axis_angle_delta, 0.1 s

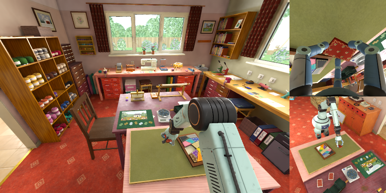R 605 -48 84, 34 -3 -94, 93 14 34, 56, tips 0 -34 146, 33 19 147, -30 18 146. Base. Head -6 30. Camera 59 201 794, 86 -9 -50, -10 -99 0

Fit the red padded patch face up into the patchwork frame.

position: -0.9 -1.8 0.1; rotation: 0.25 -0.03 -0.97 9.8; gripper: 4.1; thumb: 0.0 0.4 -0.1; index: -0.4 -0.2 -0.1; middle: 0.5 -0.3 -0.1
base: 0.0 0.0 0.0
